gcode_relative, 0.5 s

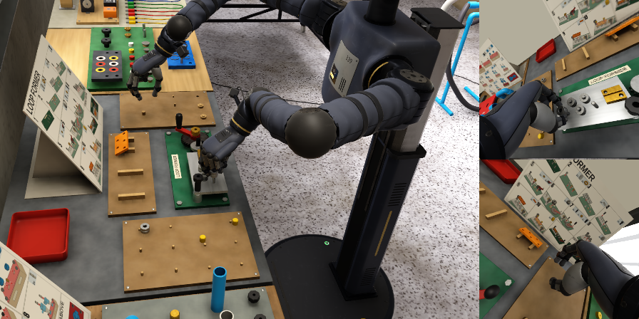R 621 -237 112, 0 0 -100, 99 16 0, 32, tips 15 24 124, 24 70 125, 7 71 125, -10 40 66, -21 39 60. L 473 109 77, 0 -1 -100, -97 -25 1, 8, tips 15 -31 124, 15 -63 125, 6 -45 63, -10 -43 56, -22 -42 51. Base. Camera 685 1108 890, -21 -77 -60, -97 21 8

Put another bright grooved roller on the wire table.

T1 G91 G1 X0.0 Y0.0 Z0.0 A0.0 B0.0 C0.0 S32.2
T2 G91 G1 X0.1 Y0.0 Z-15.4 A0.1 B-0.4 C0.0 S0.0
